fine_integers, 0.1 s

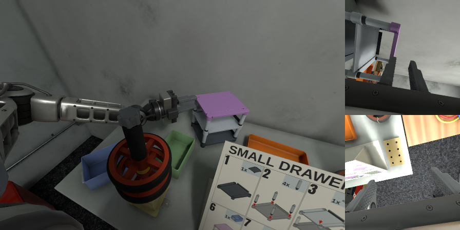R 300 -501 319, 0 0 -100, 0 -100 0, 110. L 535 138 194, 72 -69 0, 1 0 100, 26. Base. Head 24 40. Camera 118 35 486, 70 31 -64, 41 -91 0
29954,-50050,31911,31416,1,14,11000,53482,13837,19381,14752,6377,6248,2633,0,0,0,4181,6975

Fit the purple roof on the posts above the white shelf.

29965,-50064,31894,31416,1,13,11000,53479,13621,21196,14950,6257,6264,2633,-12,-3,1,4185,6976
